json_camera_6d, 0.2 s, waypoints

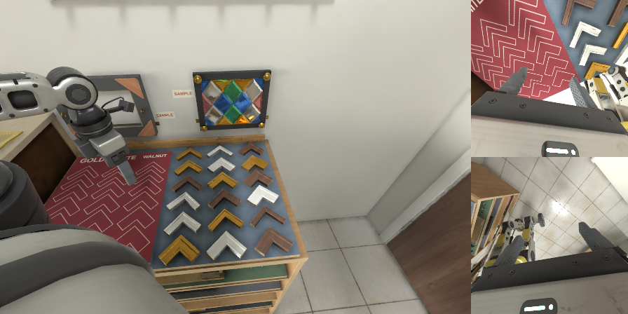R 440 209 48, 0 73 68, 82 39 -42, 110. L -283 32 494, 1 73 69, 78 42 -46, 84. Base. Head 35 43. Camera 546, 0 -73 -68
{"right": {"position": [0.440, 0.209, 0.048], "rotation": [0.574, -0.558, 0.600, 0.819, 0.391, -0.420], "gripper": 0.110}, "left": {"position": [-0.283, 0.032, 0.494], "rotation": [0.624, -0.539, 0.566, 0.782, 0.425, -0.457], "gripper": 0.084}, "base": [0.000, 0.000, 0.000], "head": [0.612, 0.749]}

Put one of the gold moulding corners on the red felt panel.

{"right": {"position": [0.440, 0.209, 0.048], "rotation": [0.574, -0.557, 0.600, 0.819, 0.391, -0.420], "gripper": 0.110}, "left": {"position": [-0.237, 0.018, 0.514], "rotation": [0.624, -0.548, 0.557, 0.782, 0.424, -0.458], "gripper": 0.084}, "base": [0.000, 0.000, 0.000], "head": [0.611, 0.749]}
